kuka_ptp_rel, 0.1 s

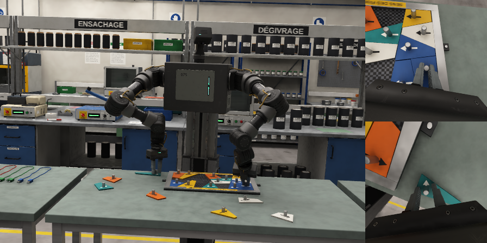R joints 72 14 -128 127 -64 -38 -35, 269 -161 20, 0 0 -100, 81 -59 0, 28. L joints 78 32 -126 88 -69 20 141, 347 324 31, -59 3 -81, 5 100 0, 12. Torso joints 894. Base. Camera 2239 487 581, -96 -25 -14, -26 97 4

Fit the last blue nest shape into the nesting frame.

R: GRIP(0.4)
L: GRIP(28.4)
